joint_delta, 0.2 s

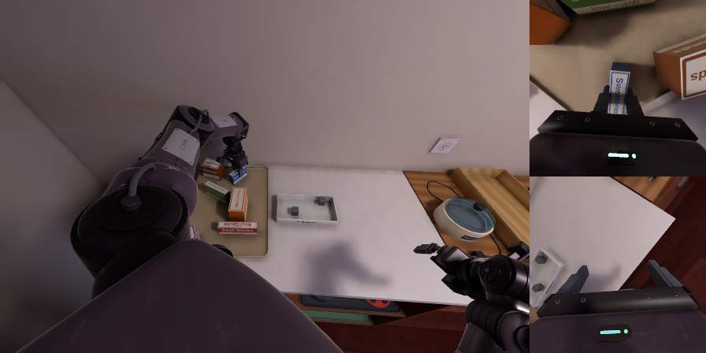R joints 10 -7 -5 108 -13 -93 24, 556 -126 198, 43 12 -90, -7 -98 -17, 110. L joints 76 57 -121 38 -54 26 87, 457 628 54, 0 0 -100, -10 100 0, 27. Torso joints 841. Base. Head 47 47. Camera 110 62 732, 46 50 -74, 73 -68 0

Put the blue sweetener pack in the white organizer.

R500500499500500500501500 L497497498493501505499493 B500500500
